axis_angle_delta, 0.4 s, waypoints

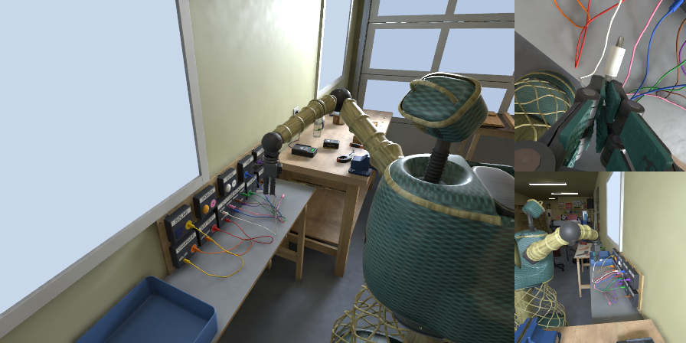R 603 -196 258, 5 2 -100, 22 -98 -1, 4. Base. Camera 325 843 942, 27 -84 -48, -96 -29 -2

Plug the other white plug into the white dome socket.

position: 3.5 -0.9 6.9; rotation: -0.02 0.02 -1.00 15.6; gripper: 0.0
base: 0.0 0.0 0.0
